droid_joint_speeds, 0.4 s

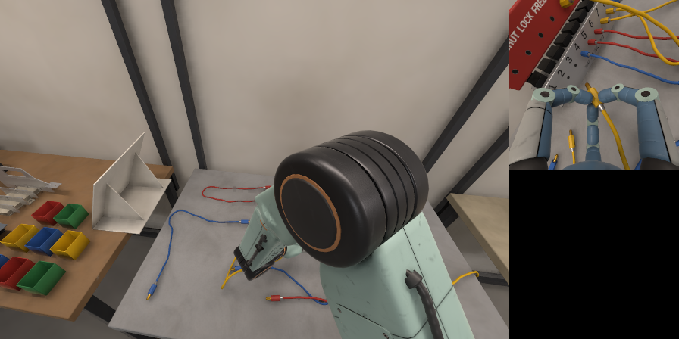R joints -41 34 127 -92 62 -44, 444 118 969, 66 -55 -51, -63 -5 -77, 12, tips 0 -12 130, 13 8 131, -14 5 132. Torso joints 305. Base. Camera 54 222 1565, 75 11 -66, 14 -99 0

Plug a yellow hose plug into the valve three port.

[0.57, 0.09, 0.28, -1.44, -0.08, -0.02, 1.00, 0.000, 0.000, -0.001, 0.001, -0.003, 0.000, 0.003, 0.001, -0.001, 0.000, 0.000, 0.000, 0.000]
